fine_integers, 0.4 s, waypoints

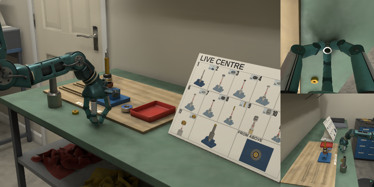R 432 -86 20, -1 0 -100, -90 44 0, 13, tips 0 -14 152, 13 8 152, -13 8 152. Camera -484 -966 552, 76 56 -32, 59 -80 -1
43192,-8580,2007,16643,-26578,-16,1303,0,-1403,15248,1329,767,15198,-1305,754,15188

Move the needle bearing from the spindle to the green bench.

43276,-8586,1567,16721,-26580,41,6,0,-265,14721,-78,-36,14393,20,-61,14461
